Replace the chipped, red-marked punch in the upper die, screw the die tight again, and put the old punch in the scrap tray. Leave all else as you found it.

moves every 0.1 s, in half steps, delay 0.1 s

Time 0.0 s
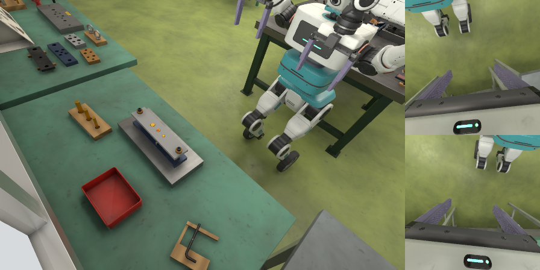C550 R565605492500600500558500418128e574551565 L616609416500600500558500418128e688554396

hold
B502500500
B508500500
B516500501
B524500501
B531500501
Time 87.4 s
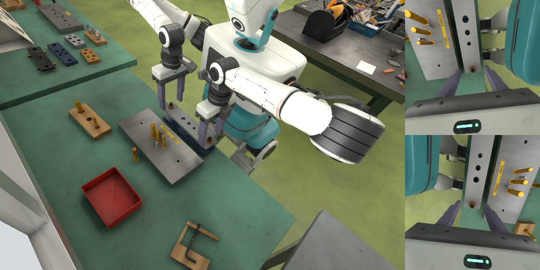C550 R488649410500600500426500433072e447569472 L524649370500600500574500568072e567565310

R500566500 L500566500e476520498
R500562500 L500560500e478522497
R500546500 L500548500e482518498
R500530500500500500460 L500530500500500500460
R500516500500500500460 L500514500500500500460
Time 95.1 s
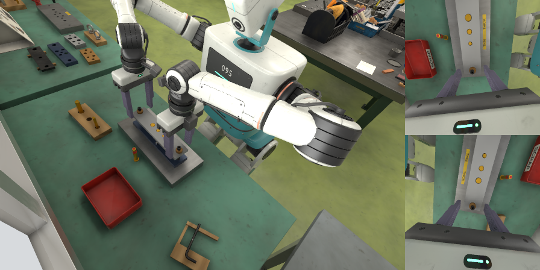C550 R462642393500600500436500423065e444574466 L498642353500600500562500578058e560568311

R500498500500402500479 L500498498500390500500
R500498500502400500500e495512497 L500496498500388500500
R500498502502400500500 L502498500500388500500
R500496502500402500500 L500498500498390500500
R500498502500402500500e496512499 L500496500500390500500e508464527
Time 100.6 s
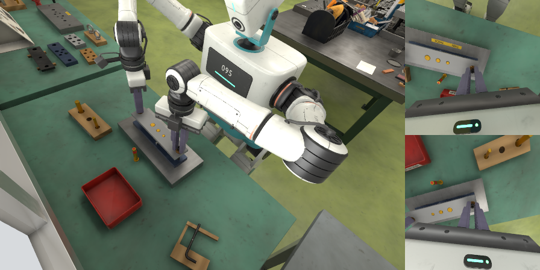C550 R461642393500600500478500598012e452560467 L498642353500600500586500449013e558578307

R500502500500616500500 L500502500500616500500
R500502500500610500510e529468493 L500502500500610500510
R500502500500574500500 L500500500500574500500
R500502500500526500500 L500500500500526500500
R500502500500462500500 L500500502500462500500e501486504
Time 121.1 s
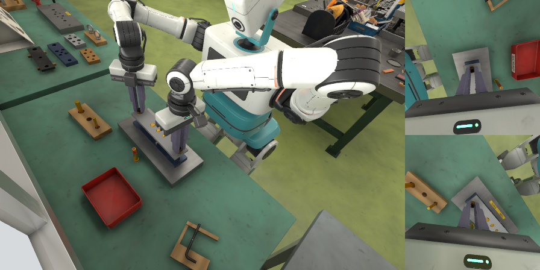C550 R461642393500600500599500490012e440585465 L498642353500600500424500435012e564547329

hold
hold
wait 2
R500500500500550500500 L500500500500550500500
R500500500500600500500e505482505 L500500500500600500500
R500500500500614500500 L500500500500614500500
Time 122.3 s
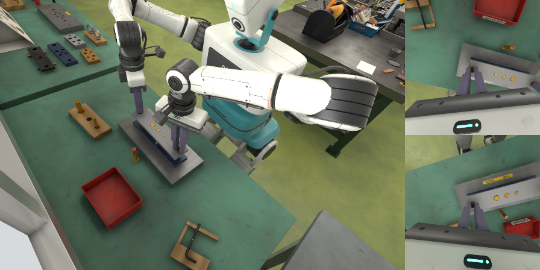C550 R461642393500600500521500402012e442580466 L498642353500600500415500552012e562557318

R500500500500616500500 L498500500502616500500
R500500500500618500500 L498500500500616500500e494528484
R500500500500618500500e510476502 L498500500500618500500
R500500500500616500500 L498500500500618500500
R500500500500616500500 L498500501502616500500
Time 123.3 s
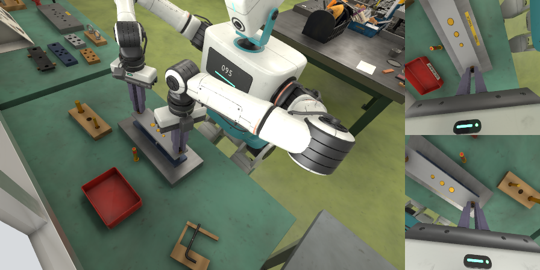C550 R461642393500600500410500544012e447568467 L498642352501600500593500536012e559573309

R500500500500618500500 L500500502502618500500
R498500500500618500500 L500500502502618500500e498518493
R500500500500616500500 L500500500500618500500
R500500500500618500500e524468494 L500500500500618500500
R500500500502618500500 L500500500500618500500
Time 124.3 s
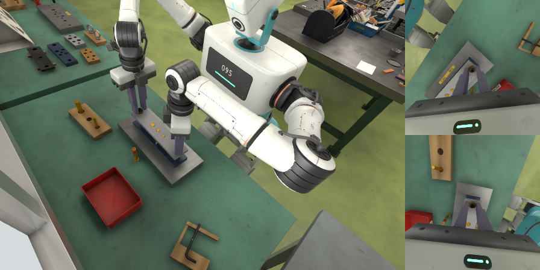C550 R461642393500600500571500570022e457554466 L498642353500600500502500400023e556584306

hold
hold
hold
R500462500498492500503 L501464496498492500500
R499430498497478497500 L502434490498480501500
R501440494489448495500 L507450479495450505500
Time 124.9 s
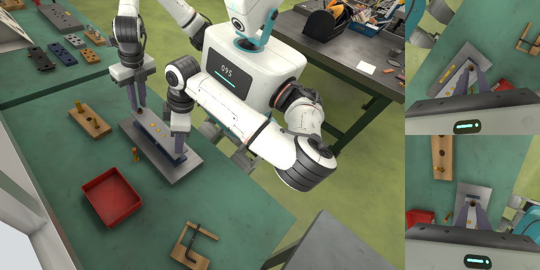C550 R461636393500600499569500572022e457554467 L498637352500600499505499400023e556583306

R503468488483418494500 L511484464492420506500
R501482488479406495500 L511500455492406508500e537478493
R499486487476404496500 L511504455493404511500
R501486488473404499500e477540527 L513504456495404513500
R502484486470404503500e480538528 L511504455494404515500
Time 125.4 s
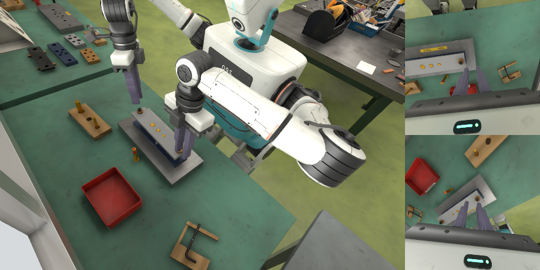C550 R461628390512598485497515599025e451562475 L501633342495599491575497434023e564576305

R503484486467406508500e479540526 L511504455496404517500
R501484488465408510500e481542524 L511502457497406520500
R501484488464408513500e484542523 L513504456497406520500
R501484490461410517500e486540521 L513504456498406522500
R501484488458412518500e488536522 L511502455500406525500
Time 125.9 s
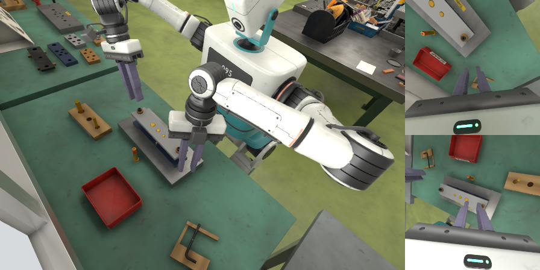C550 R462623387524592469422537550025e446573481 L504634329491598481597513518023e574574303

R501482488455414522500 L511502457499406527500
R501482488452416525500 L511504457501408529500
R501482488452416527500 L513504456502408532500
R501482488451418531500 L513504456504408532500e532504496
R501482490448422532500 L511504455504410534500e532500498
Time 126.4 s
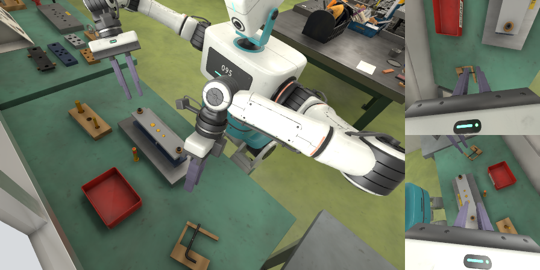C550 R462618384535582454409518462025e443584486 L508635317485595471540532585023e583575302

R501482490446426536500 L511502457503410536500
R501482488443428539500 L513502458505410536500
R501482490442430541500 L513502456507412539500
R501482490440432542500e499530512 L511504455508414541500
R501480490437436544500e499528510 L511510455510414544500
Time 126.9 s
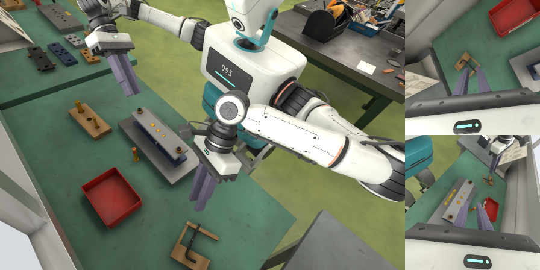C550 R462613381545568441459458419025e442594489 L511636305481590462451525584023e591577300

R501480490437440546500e499530506 L511518457508418543500
R501482490441446545500e499526504 L506544467506440533500
R500484492446454542500e498526500 L503566478503466519500
R500488494459468533500e500520502 L501562488502484509500
R499494496472480522500 L499542496
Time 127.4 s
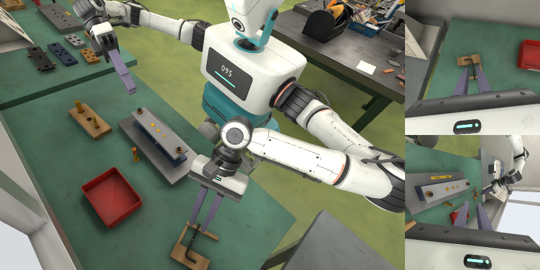C550 R462608378552553433522416451025e441601491 L513647296478587455411500545023e598584298

R500496498485490511500 L500520500
R500498500 L500506500
L500500500
hold
hold
L499522498e496500499
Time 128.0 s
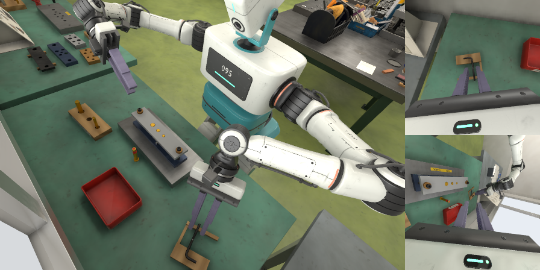C550 R462608378553550431531413461025e442603492 L513651295478587456410500544023e597587298

L497546495
L499552496
L499542498
L500532500
L500524500500500500478
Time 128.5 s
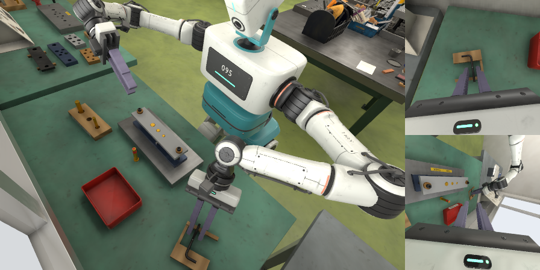C550 R462608378553550431530413461025e442603492 L512661295478587456410500544023e596589297

L500514500
hold
L500502500
hold
hold
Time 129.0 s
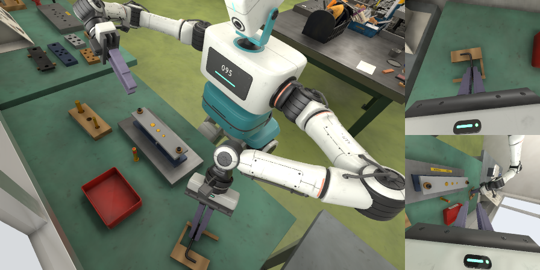C550 R462608378553550431530413461025e442603492 L512664294478587455410500544006e595591297

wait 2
R503504495 L500462500
R507508489 L500422500e513468507
L496398507502506499500
R502500499 L487394519505518495500
L471412548514542493500
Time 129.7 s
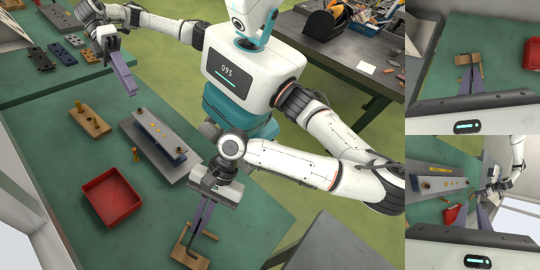C550 R463609377553550431531413461025e441603491 L512650295477587457411500546006e597586298

R500500500 L456434576523566491500
L448458590526582496500
L445474595524588504500e488502499
L444480597521588514500
L446480600519588521500
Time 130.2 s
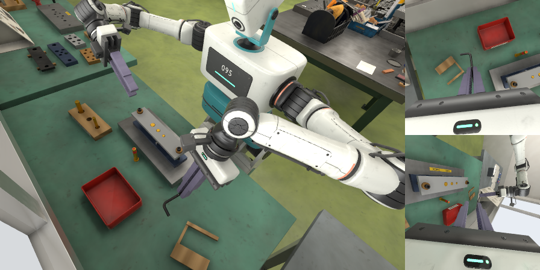C550 R463609376553550431530413461025e441603491 L500633315465593493455490589006e595582299

L446480598517586529500
L444478597517582537500
L447476596513578547500
L447474594511574554500
L451476587510564558500e475548494
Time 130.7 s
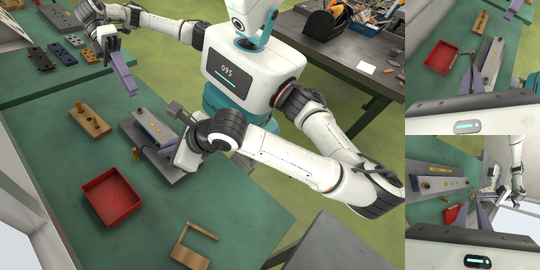C550 R463609377553550431530413461025e441603491 L485627342452578541537476590006e589591296

L458478576509554556500
L469482558505538545500
L480488538502522532500
L491494518502510517500
L497500505501504504500
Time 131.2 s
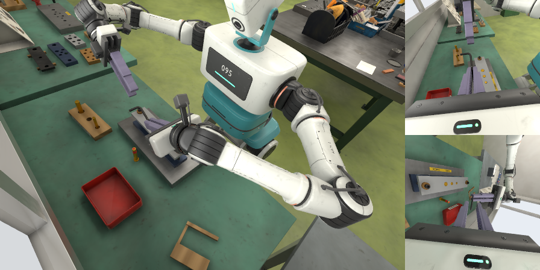C550 R463609377553550431530413461025e441603491 L475621361447551567578498563006e582602295

hold
hold
hold
R513512481
R528526464
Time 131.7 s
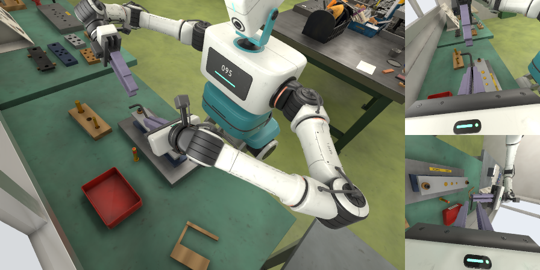C550 R463609377553550431530413461025e441603491 L475621361447550569579500561006e581603296

R534532457
R533530459
R527526468
R516516479500500500475
R507508489
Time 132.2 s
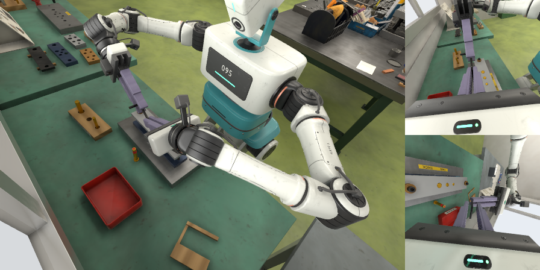C550 R471616366553550431531413461025e439606484 L475621361447550569579500561006e581603296

hold
R500500498
hold
hold
hold
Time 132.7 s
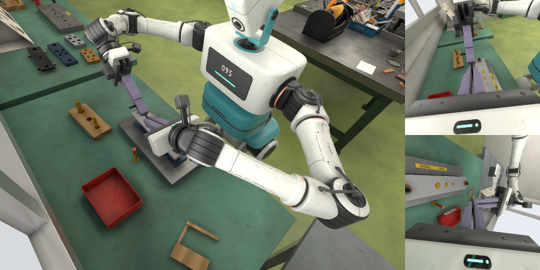C550 R472617365553550432531413460005e439606483 L475621361447550569579500561006e581603296

hold
hold
L502500500500500500520
hold
R500500500
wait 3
L507492489
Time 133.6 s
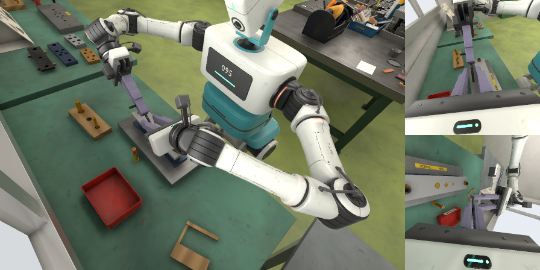C550 R472617365553550431530413461005e439606483 L475621361447550569579500561026e581603295

L524476469
L542468447500496492500
L557472432502488476500
R496500516512500511500 L566486426507472454500
R487502542533502533500 L575504422508456434500
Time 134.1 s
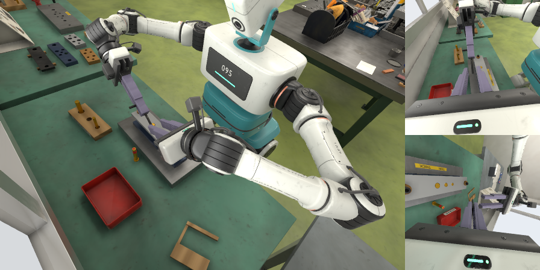C550 R472617365553550431530413461005e439606483 L483615351448554567576493565026e589600295

R481502567553504551500 L580514419509444424500
R474502584563506561500e511390464 L580518419507438423500e533460508
R470498587564506564500e520388455 L580518419502432426500
R469494583559506560500 L580516421499430432500
R472492569550506548500 L574516428496432441500
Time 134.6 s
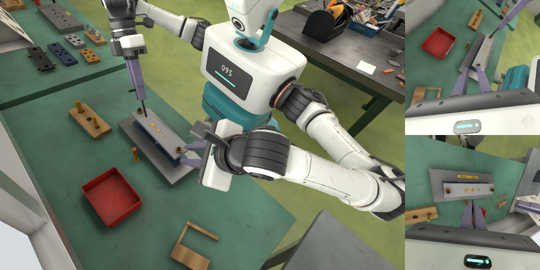C550 R466617383517592464558461429005e441583476 L505618329463580547514454588026e600591297

R481492549535504534500 L561512437493440453500
R491496529520502519500 L547508452492454465500
R497500512508500508500 L533506467493468478500
R500500502 L517504482497480487500
L506502493
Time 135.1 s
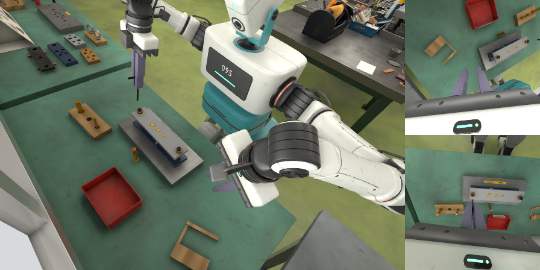C550 R462616394489599491561500421005e445572468 L520620314478593529453464581026e604587299

hold
L500500500
hold
hold
R502526500
R502548500
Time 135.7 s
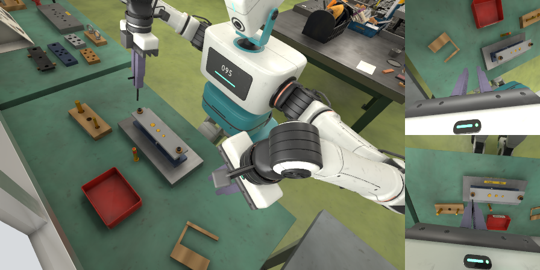C550 R462616394489599491561500421005e445572468 L521621313479594528450465579026e604587299

R500546500
R500536500
R502522500
R502510500
R506504500
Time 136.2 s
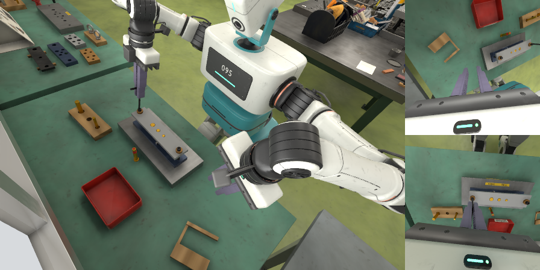C550 R462626394489599491561500421005e443576469 L521621313479594528450465579026e604587299

R508504500
R503504503
R500504506501500496500
R499504504504500493500
R501504496508500492500
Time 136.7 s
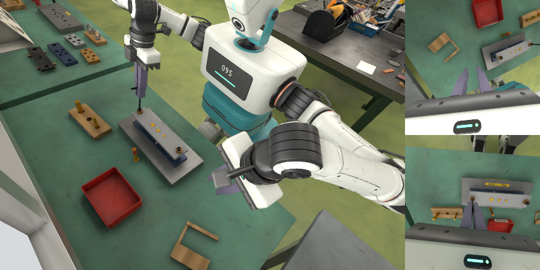C550 R463626395489599490561499421006e443576469 L521621313479594528450465579026e604587299

R499506496511500490500
R497506497509498488500e499502487
R495508497507498487500
R495508497507500489500
R497510497506500493500
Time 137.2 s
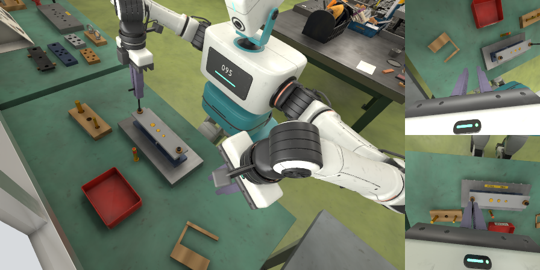C550 R462626394498600498561500421005e443577466 L521621313479594528450465579026e604587299

R497514497
hold
hold
hold
R498514500500518500500
R498514500500534500500
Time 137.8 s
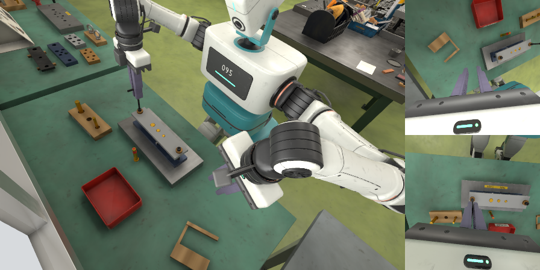C550 R461626394500600500561500421005e443577464 L521621313479594528450465579026e604587299

R498514500500540500500
R498514500500540500500
R498514500500530500500
R500504500500520500500e504492501
R500500500500498500500
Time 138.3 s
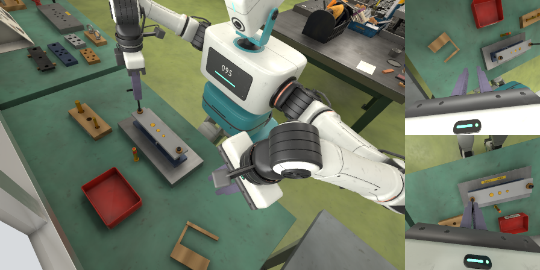C550 R461627393500600500533500406006e443576465 L521621313479594528450465579026e604587299

hold
hold
hold
hold
R500502500500514500500
R500504500500528500500
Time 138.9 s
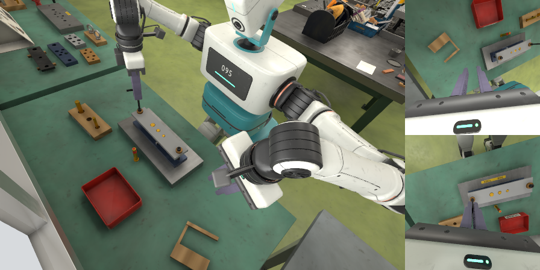C550 R461627394500600500534500406005e444576465 L521621313479594528450465579026e604587299

R500504500500532500500
R500504500500532498500
R500504500500520498500
R500504500500508500500
hold
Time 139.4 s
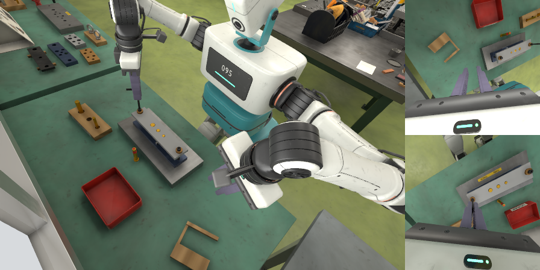C550 R461627394500600500511500401006e444575465 L521621313479594528450465579026e604587299

hold
R500504500500514500500
R500504500500526500500
R500504500500530500500
R500504500498530500500
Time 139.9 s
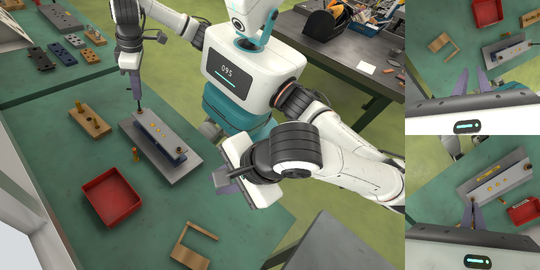C550 R461627394500600500501500400006e444574465 L521621313479594528450465579026e604587299

R500504500498520500500
hold
hold
R500504500500512498500
R500504500500524498500
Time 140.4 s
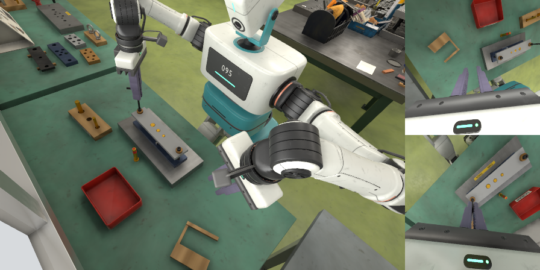C550 R461627394500600500488500401006e444574465 L521621313479594528450465579026e604587299

R500504500500528500500
R500504500500526500500
R500504500498516500500
hold
hold
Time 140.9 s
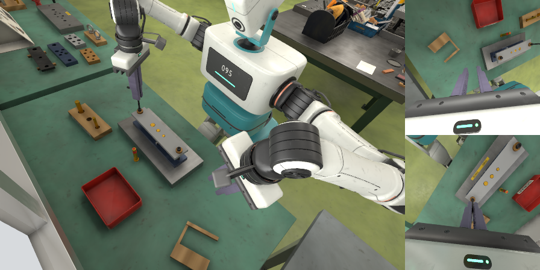C550 R461627394500600500470500405006e445573465 L521621313479594528450465579026e604587299

R500502500500492500500
R500498500500480500500
R500492500498476500500
R500486500500482500500
R500482500500490500500
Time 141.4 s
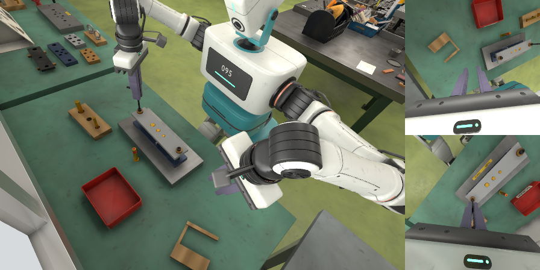C550 R461627394500600500481500402006e444574466 L521621313479594528450465579026e604587299

R503478497
R518474480502502500500
R537472460503508503500e521466450
R556480440502510507500e530460429
R568488427500512508500e538466415
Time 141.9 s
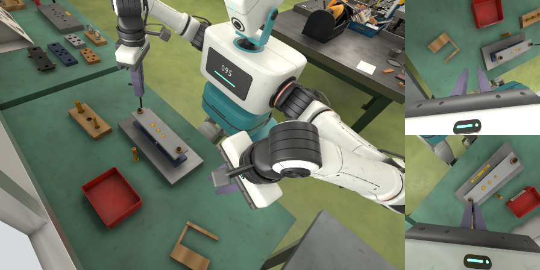C550 R465620389499600501483501401005e447569459 L521621313479594528450466579026e604587299

R572492419500514506500e546470407
R574492420500514506500
R574492422500512508500
R573494424500512508500
R566494428500512506500
